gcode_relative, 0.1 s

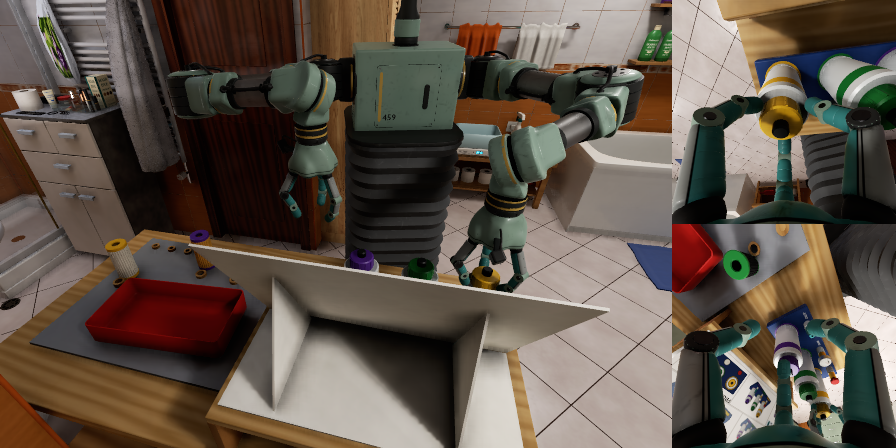R 425 -236 257, 0 0 -100, -27 96 0, 61, tips 0 -39 146, 33 19 147, -33 19 147. L 564 82 186, 0 1 -100, 13 -99 -1, 55, tips 0 35 146, 31 -17 146, -31 -17 146. Base. Camera 1042 -192 626, -83 0 -55, 1 100 -2

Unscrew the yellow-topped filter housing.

T1 G91 G1 X0.0 Y0.0 Z0.0 A0.0 B0.0 C0.0 S61.5
T2 G91 G1 X-0.1 Y0.0 Z-0.3 A-0.1 B0.0 C-11.8 S56.5
